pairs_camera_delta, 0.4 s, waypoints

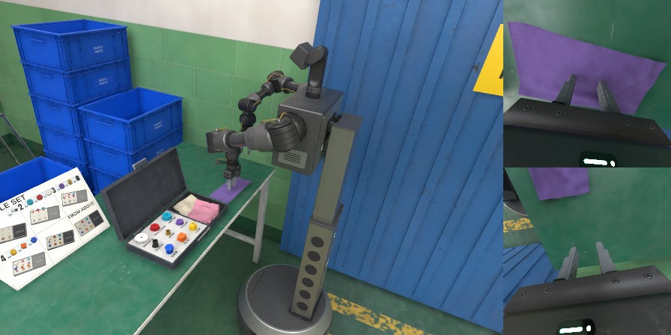R -40 -95 1996, -9 86 49, -93 -25 28, 34. L -112 102 1861, -8 86 50, 47 -41 78, 41. Base. Camera 1845, 8 -86 -50

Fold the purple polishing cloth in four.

R: position x=+0 y=+0 z=+0 | L: position x=-1 y=+10 z=+6 rotation rx=+0.2 ry=+0.0 rz=+0.1 | base forward=+0 left=+0 turn_left=+0.0
